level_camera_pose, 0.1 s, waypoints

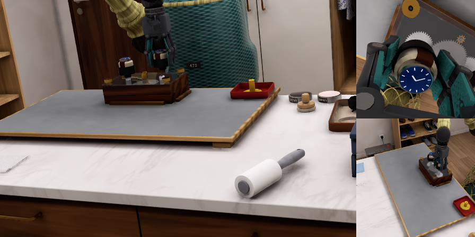R -104 381 1915, 0 100 -1, -97 1 25, 56. Camera 540, -4 29 96, 99 13 0
R474595729500600499403501525056

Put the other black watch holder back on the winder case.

R472595730500600500403500525045
